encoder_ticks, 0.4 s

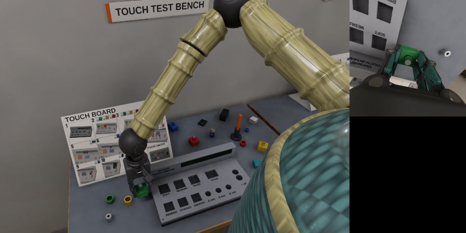R joints 116 -1 48 112 -77 -43 105, 545 154 97, 1 1 -100, 12 99 1, 39. Torso joints 742. Base. Camera 48 269 799, 70 -37 -61, -48 -88 -1
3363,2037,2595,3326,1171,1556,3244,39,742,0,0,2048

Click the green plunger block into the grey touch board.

3381,2102,2541,3395,1122,1586,3267,0,742,0,0,2048
